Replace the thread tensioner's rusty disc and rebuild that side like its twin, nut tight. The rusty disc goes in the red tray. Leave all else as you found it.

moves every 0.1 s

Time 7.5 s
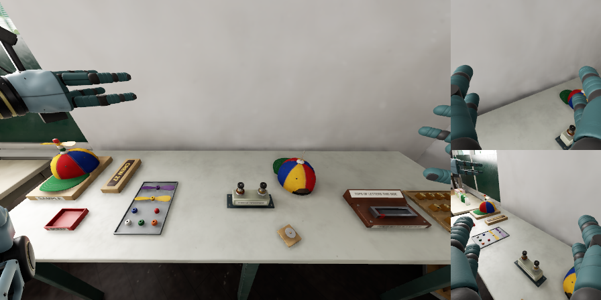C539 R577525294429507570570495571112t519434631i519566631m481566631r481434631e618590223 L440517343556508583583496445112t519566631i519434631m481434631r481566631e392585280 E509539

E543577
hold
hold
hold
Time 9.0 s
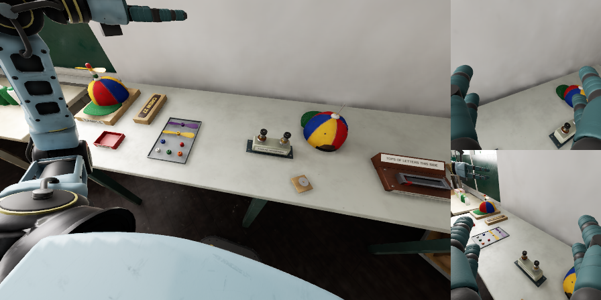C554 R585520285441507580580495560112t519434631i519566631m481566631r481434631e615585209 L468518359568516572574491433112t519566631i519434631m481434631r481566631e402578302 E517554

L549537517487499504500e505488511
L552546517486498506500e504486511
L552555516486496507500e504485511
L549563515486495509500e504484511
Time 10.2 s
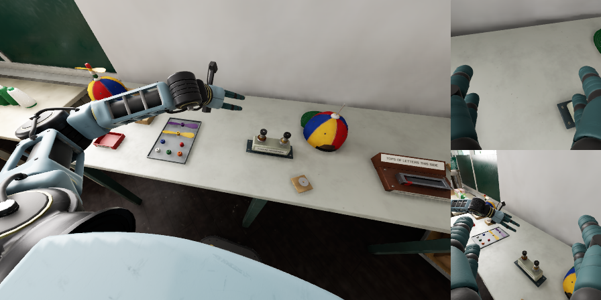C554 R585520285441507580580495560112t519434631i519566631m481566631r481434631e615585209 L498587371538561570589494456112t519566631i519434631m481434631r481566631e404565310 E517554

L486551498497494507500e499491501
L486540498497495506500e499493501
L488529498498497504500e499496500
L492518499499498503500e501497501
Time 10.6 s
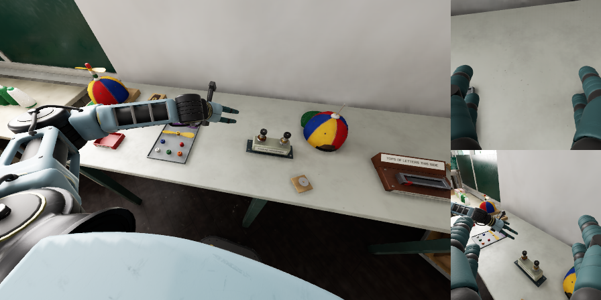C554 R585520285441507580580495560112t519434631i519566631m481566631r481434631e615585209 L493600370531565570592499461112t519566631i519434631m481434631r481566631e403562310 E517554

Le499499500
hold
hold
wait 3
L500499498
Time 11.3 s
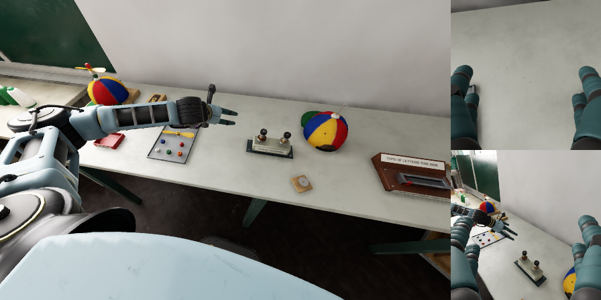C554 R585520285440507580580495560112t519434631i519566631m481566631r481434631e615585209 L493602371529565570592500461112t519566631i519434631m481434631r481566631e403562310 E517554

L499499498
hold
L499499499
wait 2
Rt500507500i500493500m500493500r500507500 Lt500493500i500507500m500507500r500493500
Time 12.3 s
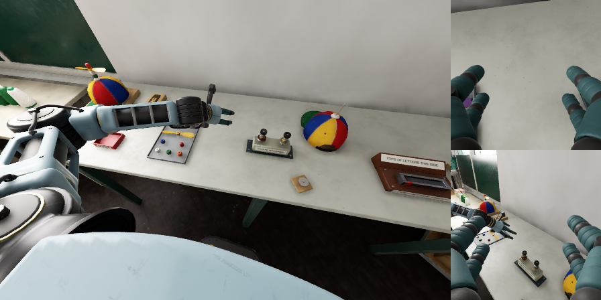C554 R585520285440507580580495560086t519449631i519552631m481552631r481448631e615585209 L493602370529565570592500461087t519551631i519448631m481448631r481552631e403562310 E517554

Rt500511500i500489500m500489500r500511500 Lt500489495i500511497m500511497r500489497
Rt500512500i500488500m500488500r500512500 Lt500489489i500511492m500511492r500489492
Rt500512500i500489500m500489500r500511500 Lt500484482i500514485m500514485r500486485
Rt500512500i500489500m500489500r500511500 Lt500486485i500515483m500515483r500485483
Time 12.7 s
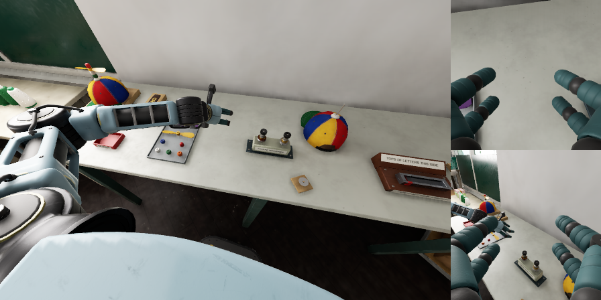C554 R585520285440507580580495560059t519464631i519539631m481539631r481461631e615585209 L493602370529565570592500461054t519533618i519463622m481463622r481537622e403562310 E517554

Rt500512500i500488500m500488500r500512500 Lt500489489i500513486m500513486r500487486
R498499498t500505500i500489500m500489500r500511500 Lt500492494i500509490m500509490r500491490
Rt500505500i500495500m500495500r500505500 Lt500498497i500507494m500507494r500493494
Rt500501500 Lt500497498i500502497m500502497r500498497
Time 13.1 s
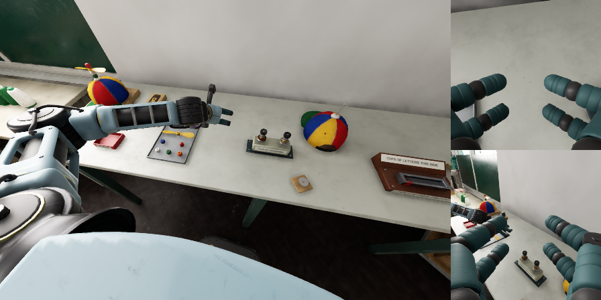C554 R585520285441507580580495560040t519472631i519529631m481529631r481471631e615585209 L493602370529565570592500461033t519525610i519475610m481475610r481525610e403562310 E517554

Rt500507499i500492498m500492498r500508498 Lt500500499i500501500m500501500r500499500
Rt500501500i500498500m500498500r500502500 Lt500496498i500504498m500504498r500496498
Rt500506499i500490498m500490498r500510498 Lt500499500i500501500m500501500r500499500
Rt500498500i500501500m500501500r500499500 Lt500497499i500505498m500505498r500495498
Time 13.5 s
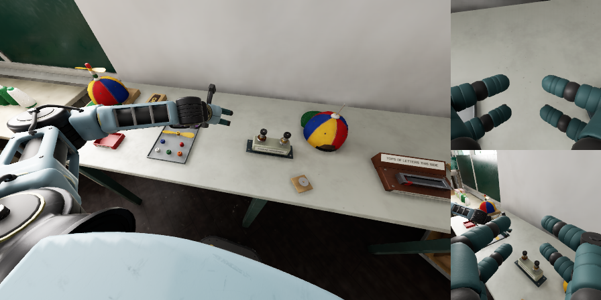C554 R585520285440507580580495560030t519477631i519523630m481523630r481477630e615585209 L493602370529565570592500461029t519522608i519477609m481477609r481523609e403562310 E517554

R499499499500500501500 Lt500501501i500500501m500500501r500500501
R500500500498500503500 Li500499500m500499500r500501500
R502501502495499507500e500501504
R503502506492498513500e499504508 Li500499500m500499500r500501500
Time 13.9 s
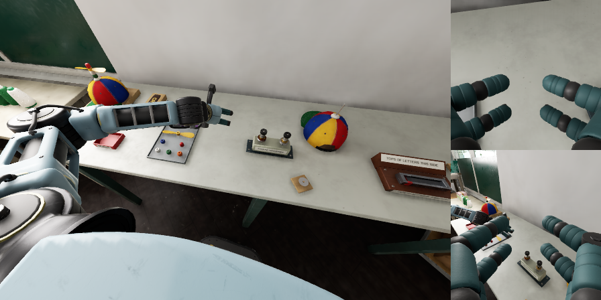C554 R586520286440507579580501560035t519474631i519526631m481526631r481474631e615585209 L493602370529565570592500461029t519523609i519477609m481477609r481523609e403562310 E517554

R504503510488497519500e499505512
R505505514484496525500e498507516
R505507518479495530500e497508520
R503509523474494535500e496509524
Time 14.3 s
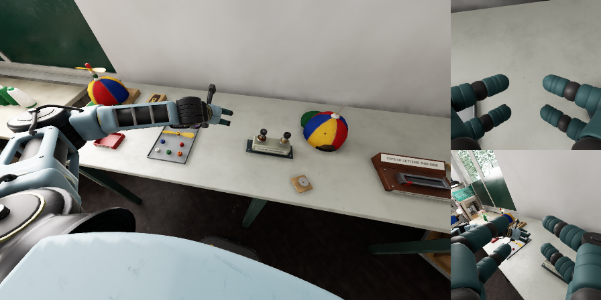C554 R587522291434503575571536561035t519474631i519526631m481526631r481474631e614587214 L493602370529565570592500461030t519523609i519477609m481477609r481523609e403562310 E517554

R500512528468492539500e496509528
R495514533463489542500e495508533
R488515539458487543500e494506537
R480517543452485543500e493504542
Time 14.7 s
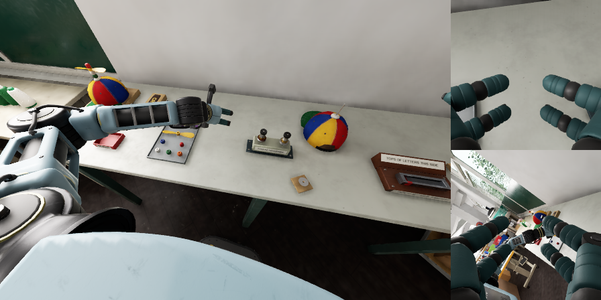C554 R586526301425499566539581544035t519474631i519526631m481526631r481474631e613590225 L493602370529565570592500461030t519523609i519477609m481477609r481523609e403562310 E517554

R470519547446484541500e491501545
R459521549440482539500e490498548
R448522549435481535500e488493550
R437524547430482529500e486489552
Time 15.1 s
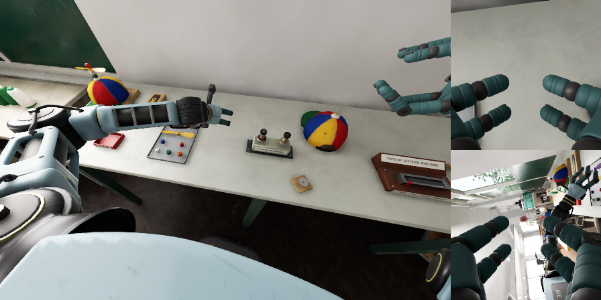C554 R571534319411501545487595472035t519474631i519526631m481526631r481474631e610590241 L493602370529565570592500461030t519523609i519477609m481477609r481523609e403562309 E517554

R428526544426483521500e485483553 L499499499
R420530539422486513500e483478552
R416534533420490505500
R416539527420495496500
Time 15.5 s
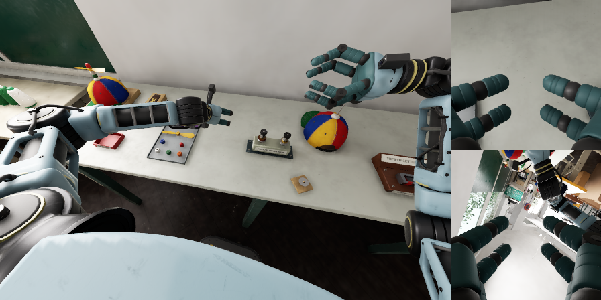C554 R544545332404518520487532406035t519474631i519526631m481526631r481474631e604583258 L493602370529565570592500461030t519523609i519477609m481477609r481523609e403562309 E517554

R420544520421501488500
R429549515423508480500e478461541
R440553511427516473500e478457537
R455556509433523467500e478454532
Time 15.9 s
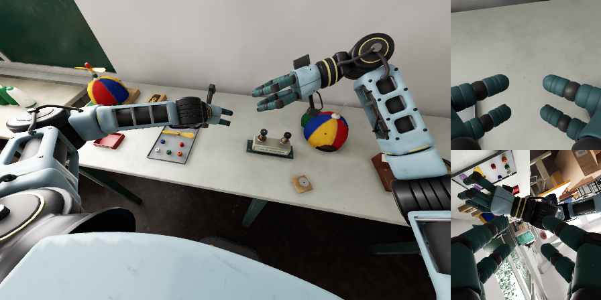C554 R520562337412548497475451417035t519474631i519526631m481526631r481474631e597571273 L493602370529565570592500461030t519523609i519477609m481477609r481523609e403562309 E517554

R470556509441530463500e477454527
R486553510449537460500e475456524
R502548512457542459500e476457519
R515541514466545460500e478460515
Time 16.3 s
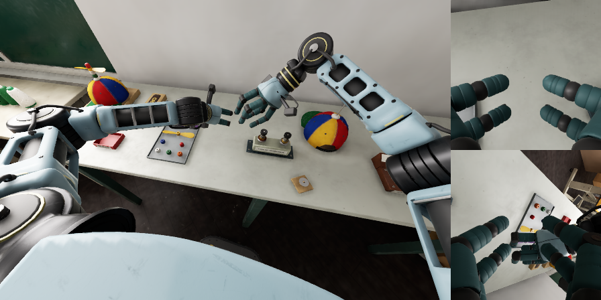C554 R516581341440579489424440476035t519474631i519526631m481526631r481474631e589556281 L493602370529565570592500461030t519523609i519477609m481477609r481523609e404562309 E517554

R526532516474547462500e478461512
R533523517482546464500e480463507
R538514517488545467500e481468506
R539506517493542471500e482472504
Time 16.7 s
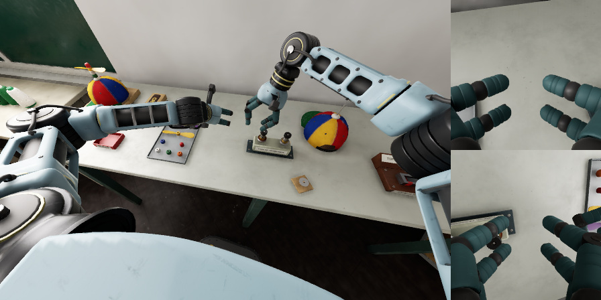C554 R528590347473596493408477533036t519474631i519526631m481526631r481474631e582543284 L493602370529565570592500461030t519523609i519477609m481477609r481523609e404562309 E517554

R538500516497538475500e484476502
R534496513500532479500e486480501
R529494510502526484500e490483500
R522494507502519488500
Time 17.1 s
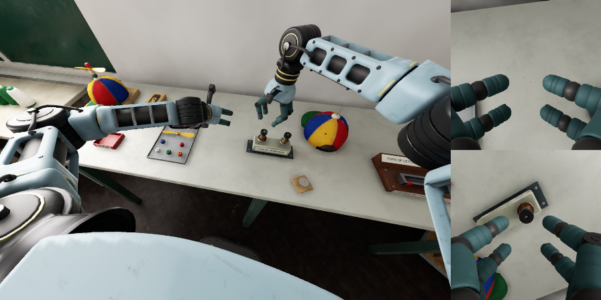C554 R540589352495600498424497565036t519474631i519526631m481526631r481474631e578536285 L493602370529565570592500461030t519523609i519477609m481477609r481523609e404562309 E517554

R515495504502513492500
R508497502
hold
hold
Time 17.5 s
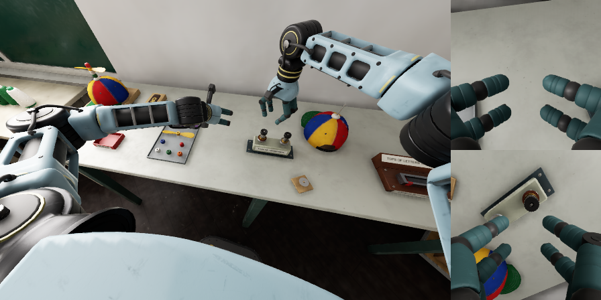C554 R542588354500600500429500571036t519474631i519526631m481526631r481474631e577534285 L493602370529565570592500461030t519523609i519477609m481477609r481523609e403562309 E517554

hold
hold
hold
R501500498
R502500497
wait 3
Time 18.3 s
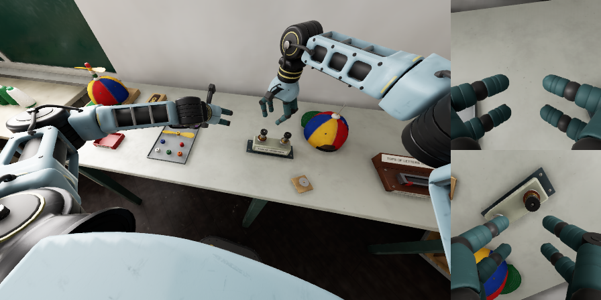C554 R543588353500600500429500571036t519474631i519526631m481526631r481474631e577534284 L493602370529565570592500461030t519523609i519477609m481477609r481523609e403562309 E517554

hold
R500503499
R500507499
R498514501
R496521503500499500500
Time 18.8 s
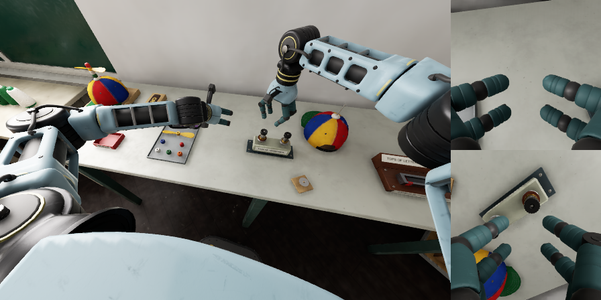C554 R542591354500600500429500571036t519474631i519526631m481526631r481474631e577535285 L493602370529565570592500461030t519523609i519477609m481477609r481523609e403562309 E517554

R495529504
R496533504
R498534502501499500500
R500531500
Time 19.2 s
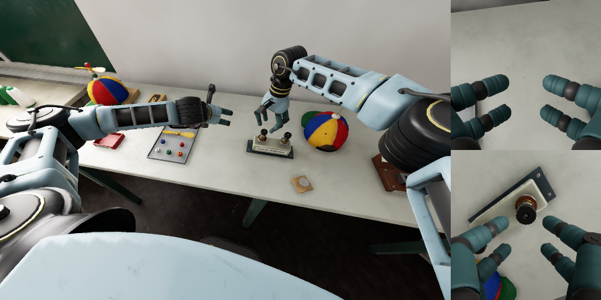C554 R541601355500600500429500570036t519474631i519526631m481526631r481474631e574540286 L493602370529565570592500461030t519523609i519477609m481477609r481523609e404562309 E517554

R501523499
R501515498500499500500
R500508498
hold
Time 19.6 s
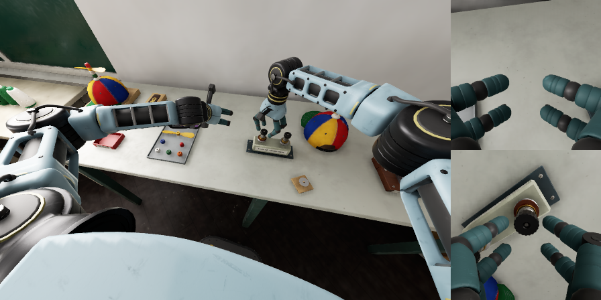C554 R541608355500600500428501569036t519474631i519526631m481526631r481474631e574543287 L493602370529565570592500461030t519523609i519477609m481477609r481523609e403562309 E517554

hold
R501499499
hold
hold
Rt500511500i500489500m500489500r500511500
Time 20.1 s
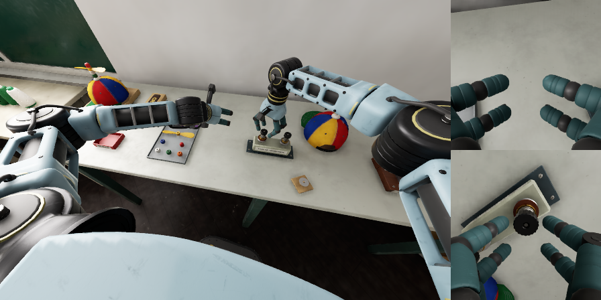C554 R541608356500600500428501569035t519474631i519526631m481526631r481474631e574543287 L493602370529565570592500461030t519523609i519477609m481477609r481523609e403562309 E517554

hold
Rt500512500i500489500m500489500r500511500
Rt500501499i500497499m500498499r500502499
Rt500506496i500489495m500493496r500507496
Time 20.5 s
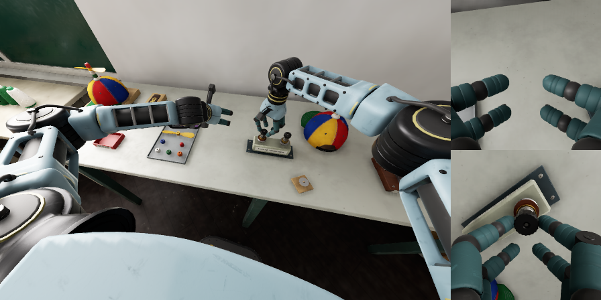C554 R541608356500600500428500569023t519481632i519520632m481515631r481485631e574543287 L493602370529565570592500461030t519523609i519477609m481477609r481523609e403562309 E517554

Rt500512494i500480491m500486493r500514493
Rt500513495i500479491m500485493r500515493
Rt500515495i500478491m500487495r500513495
Rm500492497r500508497
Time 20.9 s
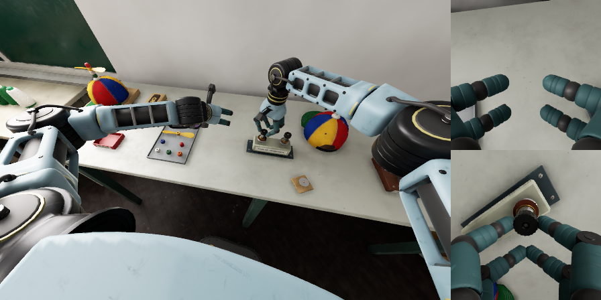C554 R541608356500600500428501569021t518482630i519519630m481506626r481494626e574543287 L493602370529565570592500461030t519523609i519477609m481477609r481523609e403562309 E517554

hold
hold
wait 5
R497499501500476500500
R494499502500451500500
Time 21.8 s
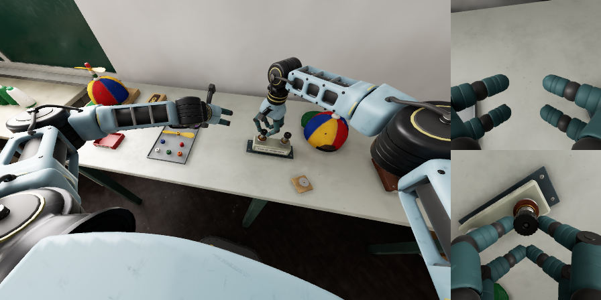C554 R540608356500600500419501559020t519482630i519519630m481506626r481494626e574544287 L493602370529565570592500461030t519523609i519477609m481477609r481523609e403562309 E517554

R490499502500432500500
R489499501500426500500
R488499498500425500500
R488498496500425500500
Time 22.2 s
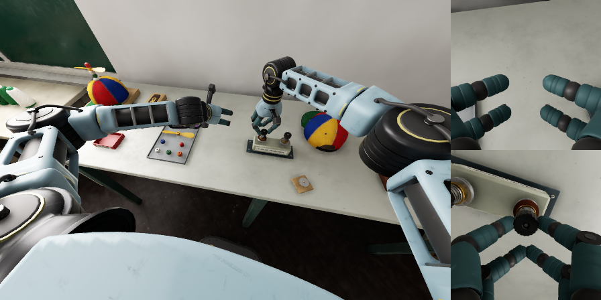C554 R536608357501600500403500477020t519482630i519519630m481506626r481494626e570545288 L493602370529565570592500461030t519523609i519477609m481477609r481523609e403562309 E517554

R490498493500425501500
R491499491500424500500
R493499489500424500500
R495499487500425500500
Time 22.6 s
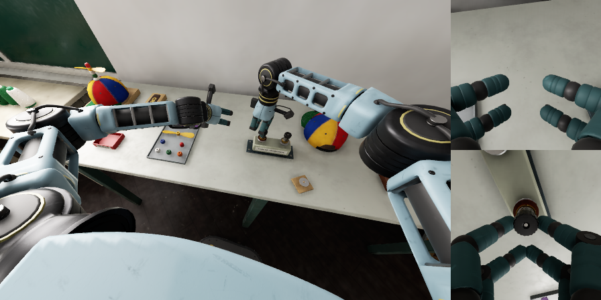C554 R533608354500600500457500410020t519482630i519519630m481506626r481494626e571546288 L493602370529565570592500461030t519523609i519477609m481477609r481523609e403562309 E517554

R498499486500425500500
R500498486500425500500
R503498486500425500500
R505498487500425500500
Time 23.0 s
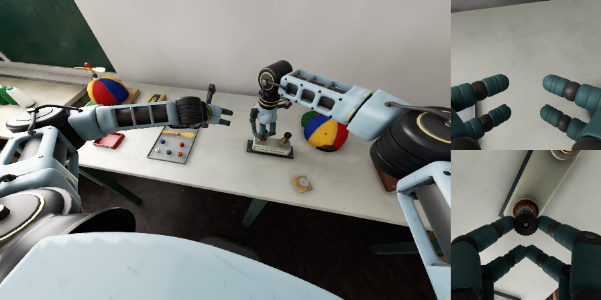C554 R533608350500600500542500409020t519482630i519519630m481506626r481494626e575546287 L493602370529565570592500461030t519523609i519477609m481477609r481523609e403562309 E517554

R508499489500424500500
R510499491500424500500
R511499493500425500500
R512499495500425500500
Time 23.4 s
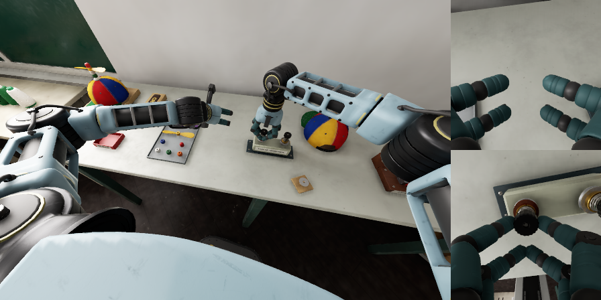C554 R536608348500600500597500476020t519482630i519519631m481506626r481494626e580546285 L493602370529565570592500461030t519523609i519477609m481477609r481523609e403562309 E517554

R513498498500425500500
R513498501500425500500
R512498503500425500500
R510499505500424500500
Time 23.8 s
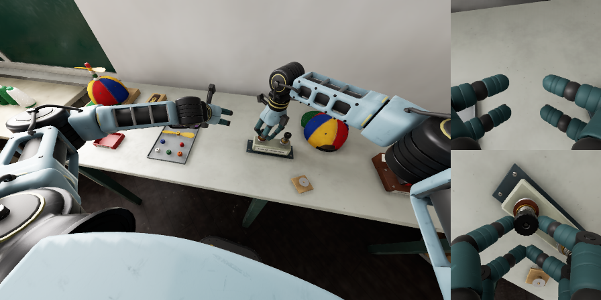C554 R540608348500600500580500560020t519482630i519519631m481506626r481494626e583547284 L493602370529565570592500461030t519523609i519477609m481477609r481523609e403562309 E517554

R508499508501424500500
R506499509501424500500
R504499510501425500500
R501499510500429500500t500511496i500483493m500494497r500506497
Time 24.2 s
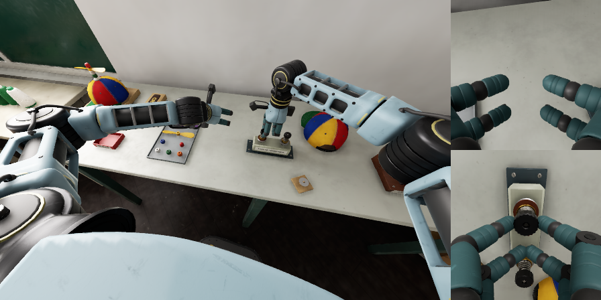C554 R542608352500600500504500600020t519482630i519519631m481506626r481494626e581548285 L493602370529565570592500461030t519523609i519477609m481477609r481523609e403562309 E517554

R500498507500449500500t500504499i500494498m500498499r500502499
Rt500499500i500501500m500501500r500499500
Rt500497500i500503500m500503500r500497500
Rt500495500i500505500m500505500r500495500
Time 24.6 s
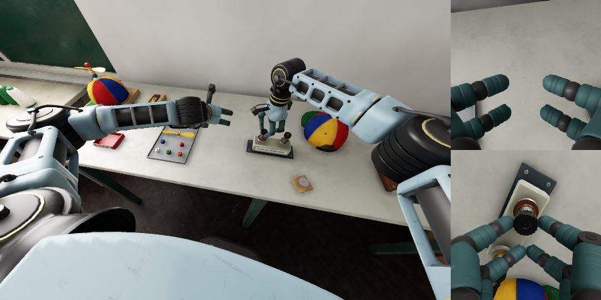C554 R542608354500600500471500596026t519479631i519521631m481508627r481492627e578549286 L493602370529565570592500461030t519523609i519477609m481477609r481523609e403562309 E517554

Rt500493500i500508500m500513503r500487503
R501500498t500495500i500504500m500514503r500486503
Rt500498500m500513503r500487503
Rm500508502r500492502
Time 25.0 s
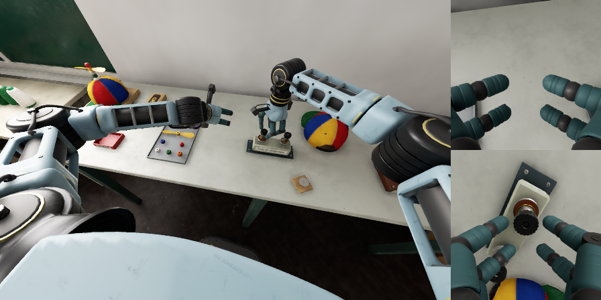C554 R542608354500600500471500596036t519474631i519526631m481522630r481478630e579549286 L493602370529565570592500461030t519523609i519477609m481477609r481523609e403562309 E517554

R501499496500513500500m500505501r500495501
R501499493500536500500m500503501r500497501e504495498
R500499489500558500500
R499500487500570500500
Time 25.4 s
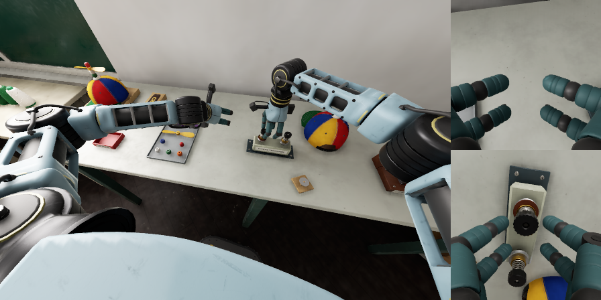C554 R542607352500600500514500599036t519474631i519526631m481525631r481475631e580547285 L493601370529565570592500461030t519523609i519477609m481477609r481523609e403561309 E517554

R497499487500574500500
R495500489500575500500
R492500491500575500500
R490500492500575500500
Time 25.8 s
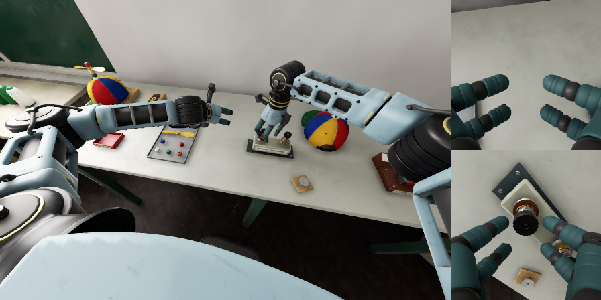C554 R540607348500600500585500552036t519474631i519526631m481526631r481474631e582546285 L493601370529565570592500461030t519523609i519477609m481477609r481523609e403561309 E517554

R489499494500575500500
R489499497500575500500
R489499500500575500500
R489499502500575500500
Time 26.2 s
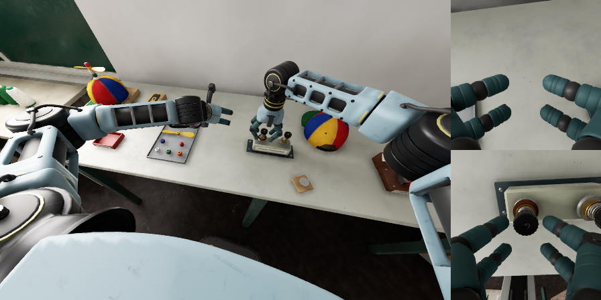C554 R536607348500600500598500478036t519474631i519526631m481526631r481474631e580545285 L493601370529565570592500461030t519523609i519477609m481477609r481523609e403561309 E517554

R491499504500575500500
R492499507501575500500
R495499508501575500500
R496499509501575500500
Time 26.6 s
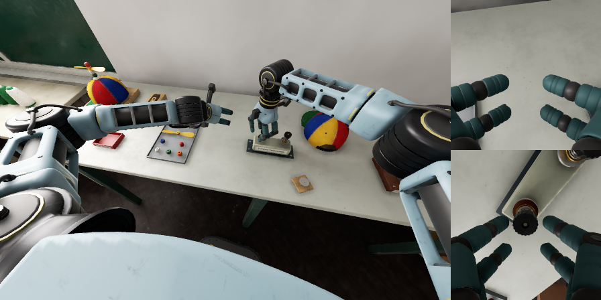C554 R533607351500600500534500406036t519474631i519526631m481526631r481474631e576545287 L493601370529565570592500461030t519523609i519477609m481477609r481523609e403561309 E517554

R499499510500575500500
R501500511500575500500
R504500510500575500500
R507500509501574500500
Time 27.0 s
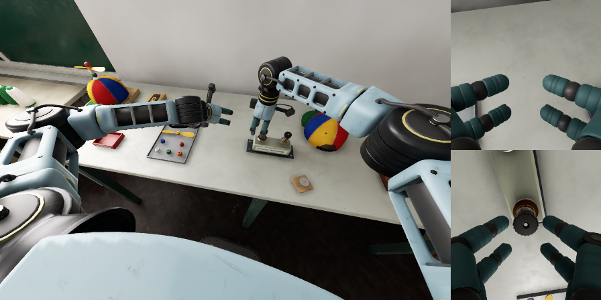C554 R534607355500600499449500414036t519474631i519526631m481526631r481474631e571545288 L493601370529565570592500461030t519523609i519477609m481477609r481523609e404561309 E517554

R509499507501574500500
R511499505501575500500
R511499502500575500500
R512499500500575500500
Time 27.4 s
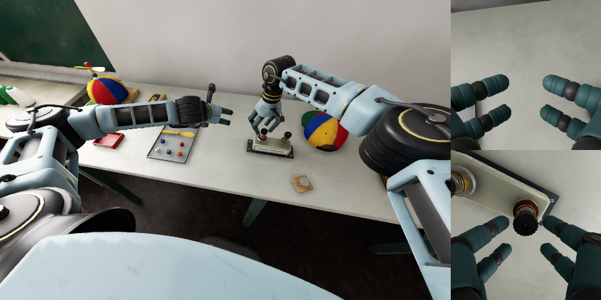C554 R537607357500600500401500485036t519474631i519526631m481526631r481474631e570545288 L493601370529565570592500461030t519523609i519477609m481477609r481523609e403561309 E517554

R512499498500575500500t500511500i500489500m500490500r500510500
R512499495500575500500t500502499i500496499m500496499r500504499e509493497
R510500494500562500500t500503500i500497500m500497500r500503500
R507499495501538500500i500496500m500496500r500504500
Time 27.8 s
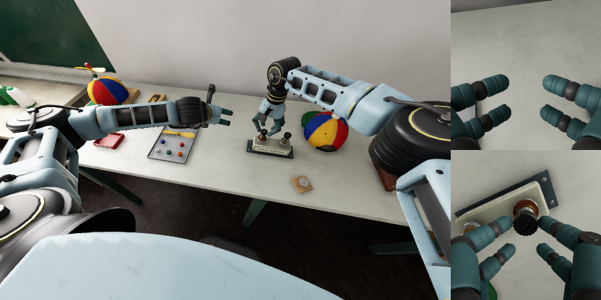C554 R540608356500600500417501556026t519478630i519521630m481521631r481479631e573544287 L493602370529565570592500461030t519523609i519477609m481477609r481523609e403562309 E517554

R503500497t500499501i500497501
Ri500501500
R501500499500501501500t500501500i500498500m500499500r500501500
Rt500505498i500493497m500495498r500505498
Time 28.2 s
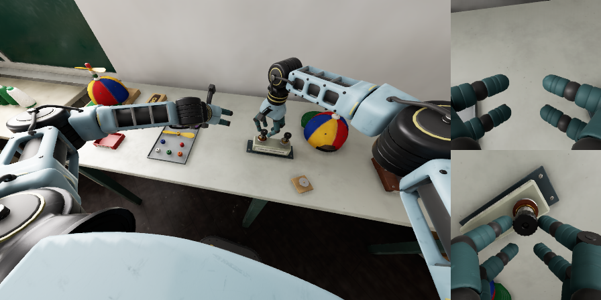C554 R541608356500600500426500567025t519478631i519520631m481517631r481483631e574543287 L493602370529565570592500461030t519523609i519477609m481477609r481523609e404562309 E517554

R499499499500487500500t500509497i500487496m500489496r500511496
R496499501500463500500t500509498i500486496m500489496r500511496
R492498502500441500500t500508498i500486496
R489498501500429500500
